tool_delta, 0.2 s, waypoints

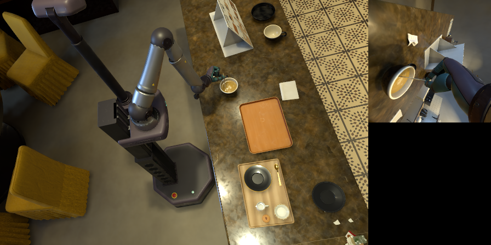R -77 1397 939, 81 56 20, -33 14 93, 0, tips 15 39 125, 17 51 126, 6 45 65, -10 42 57, -22 41 52. Base. Camera 1532, -19 89 42, 98 21 0

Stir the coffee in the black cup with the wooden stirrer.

R478531524500500500501t501508497i501493497m500500500r500500500l501499501 B500500500
